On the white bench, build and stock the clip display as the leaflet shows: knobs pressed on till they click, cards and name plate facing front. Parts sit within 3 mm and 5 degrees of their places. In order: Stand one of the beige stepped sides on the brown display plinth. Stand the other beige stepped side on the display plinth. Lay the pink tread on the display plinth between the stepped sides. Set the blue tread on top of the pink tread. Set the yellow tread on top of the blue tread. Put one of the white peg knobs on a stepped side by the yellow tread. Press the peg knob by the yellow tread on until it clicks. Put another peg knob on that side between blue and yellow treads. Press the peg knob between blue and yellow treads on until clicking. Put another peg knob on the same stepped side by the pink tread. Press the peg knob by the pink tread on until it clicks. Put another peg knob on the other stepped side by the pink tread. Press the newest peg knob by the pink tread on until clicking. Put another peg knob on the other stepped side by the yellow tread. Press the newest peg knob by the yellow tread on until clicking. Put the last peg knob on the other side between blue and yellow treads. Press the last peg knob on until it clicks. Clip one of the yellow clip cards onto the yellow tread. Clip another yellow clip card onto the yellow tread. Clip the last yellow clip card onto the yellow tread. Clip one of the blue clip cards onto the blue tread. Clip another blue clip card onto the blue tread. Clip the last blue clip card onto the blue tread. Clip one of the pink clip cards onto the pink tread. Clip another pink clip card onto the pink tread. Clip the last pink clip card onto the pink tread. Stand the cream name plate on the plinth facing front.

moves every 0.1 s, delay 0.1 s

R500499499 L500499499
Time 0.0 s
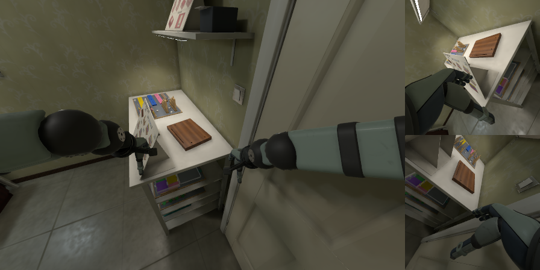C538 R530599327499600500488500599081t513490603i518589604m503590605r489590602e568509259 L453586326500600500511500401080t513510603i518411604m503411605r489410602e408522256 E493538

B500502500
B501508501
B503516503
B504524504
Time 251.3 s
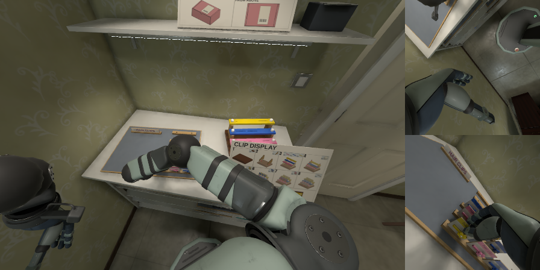C547 R444660343500599510510490599000t513533605i520544605m505544605r492534551e489573303 L422594250490555417527421445080t513510603i518411604m503410605r489410602e417510223 E474547

R502488500
R502476499
R502463500r500501498
R504453501500500499500
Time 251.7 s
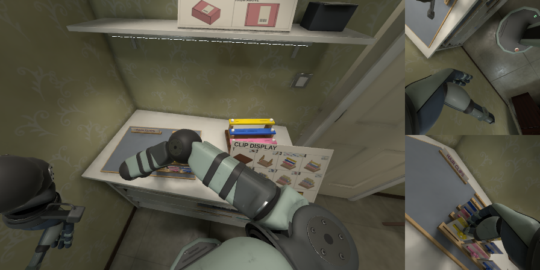C547 R444650343500599511510490599000t513533605i520544605m505544605r492534549e491565303 L422594250490555417527421445080t513510603i518411604m503410605r489410602e417510223 E474547

R512450504
R521454509
R534464515t500509497m500495498r500501499e530464514
R544476520e535464513
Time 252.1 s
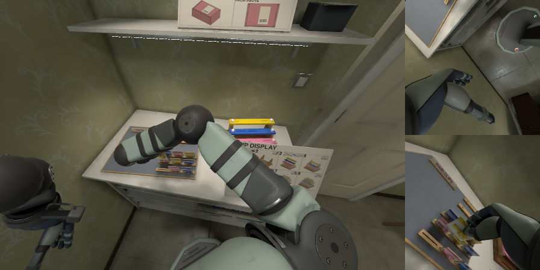C547 R453631347500599511509489599000t513533605i520544605m505544605r492535548e501548308 L422595250490555417527421445080t513510603i518411604m503410605r489410602e417510224 E474547

R549482523499500501500e538468512
R550485523
R550485522499500500500
R549485522
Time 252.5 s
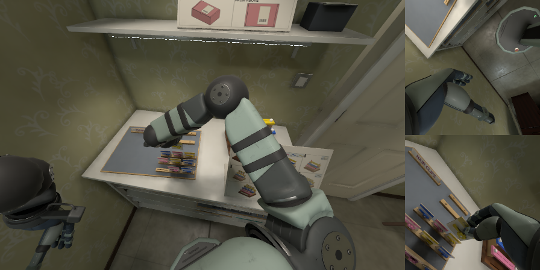C547 R474624357500600510509491599000t513533605i520544605m506544606r492536547e519536313 L422595250490555417527421445080t513510603i518411604m503410605r489410602e417510223 E474547

R549486523
R550487524499499499500
R549488524
R549489525500499500500e550500505
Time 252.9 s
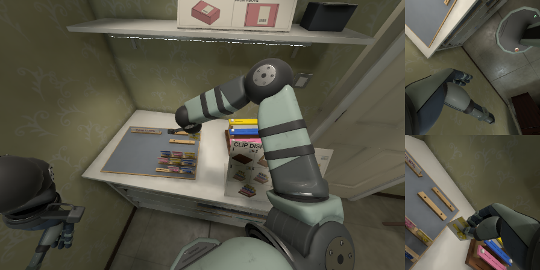C547 R495618367500600509508491599000t513533605i520544605m506544606r492536547e540531316 L422595250490555417527421445080t513510603i518411604m503410605r489410602e417510223 E474547

R548491526
R548493527499499500500
R548495528499498500500
R547496529
